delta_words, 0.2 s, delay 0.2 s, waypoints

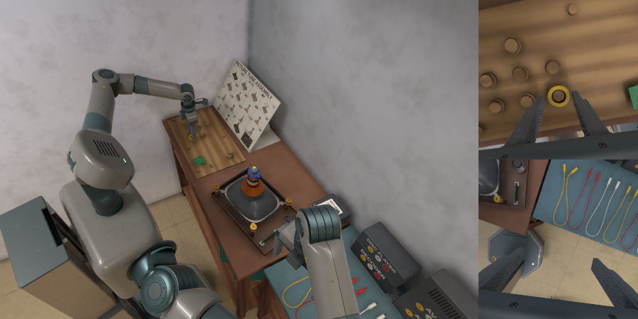R 160 765 269, 0 100 0, 63 0 -78, 128. L -228 1093 1108, 0 100 0, 41 0 -91, 54. Base. Camera 1144, 1 76 65, 100 -2 0

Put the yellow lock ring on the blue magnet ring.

R right 0 L right 2 near 1 tipaway 0 B500500499
